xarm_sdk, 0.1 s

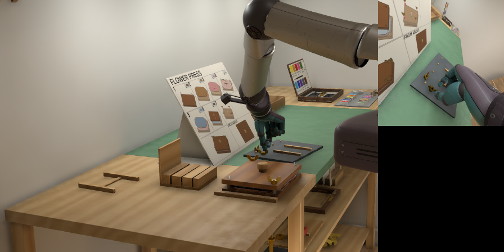R 654 -258 42, 3 -10 -99, 28 -95 10, 4, tips 15 33 124, 16 61 125, 7 43 74, -10 40 66, -21 39 59. Base. Camera -477 1111 505, 72 -66 -22, -68 -73 -4
arm.set_servo_cartesian([653.9, -258.5, 41.6, 174.0, 0.1, 16.6])
arm.set_gripper_position(37)
arm.move_thumb(15.0, 32.9, 124.0)
arm.move_index(15.7, 60.9, 125.2)
arm.move_middle(6.6, 43.1, 74.5)
arm.move_ring(-10.2, 39.9, 66.0)
arm.move_little(-21.5, 39.2, 59.4)
base.move(0.0, 0.0, 0.0)

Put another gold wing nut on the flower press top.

arm.set_servo_cartesian([653.7, -258.9, 27.9, 174.0, 0.0, 16.0])
arm.set_gripper_position(36)
arm.move_thumb(15.1, 32.7, 124.0)
arm.move_index(15.6, 61.0, 125.2)
arm.move_middle(6.6, 43.1, 74.6)
arm.move_ring(-10.2, 39.9, 66.4)
arm.move_little(-21.0, 39.1, 59.0)
